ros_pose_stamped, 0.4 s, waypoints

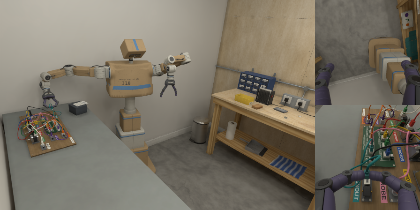R 87 -688 99, 74 18 -65, 25 -97 1, 4, tips 0 -12 130, 0 9 130. L 313 262 216, 0 0 -100, 0 -100 0, 126, tips 0 75 146, 0 -74 147. Base. Camera 1825 -516 814, -84 38 -38, 38 92 6
right_pose: {position: {x: 0.0865, y: -0.6884, z: 0.0988}, orientation: {x: -0.900, y: -0.115, z: -0.418, w: 0.048}}
right_gripper: {position: 0.0044}
right_thumb: {thumb_x: 0.0000, thumb_y: -0.0119, thumb_z: 0.1297}
right_index: {index_x: 0.0000, index_y: 0.0091, index_z: 0.1303}
left_pose: {position: {x: 0.3128, y: 0.2620, z: 0.2157}, orientation: {x: 1.000, y: 0.001, z: -0.001, w: 0.000}}
left_gripper: {position: 0.1261}
left_thumb: {thumb_x: 0.0000, thumb_y: 0.0746, thumb_z: 0.1460}
left_index: {index_x: 0.0000, index_y: -0.0740, index_z: 0.1466}
base: {forward: 0.0000, left: 0.0000, turn_left: 0.000}

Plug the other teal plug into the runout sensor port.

right_pose: {position: {x: 0.0919, y: -0.6897, z: 0.0633}, orientation: {x: -0.895, y: -0.103, z: -0.431, w: 0.049}}
right_gripper: {position: 0.0000}
right_thumb: {thumb_x: 0.0000, thumb_y: 0.0031, thumb_z: 0.1204}
right_index: {index_x: 0.0000, index_y: -0.0159, index_z: 0.1103}
left_pose: {position: {x: 0.3129, y: 0.2621, z: 0.2156}, orientation: {x: 1.000, y: 0.001, z: -0.001, w: 0.000}}
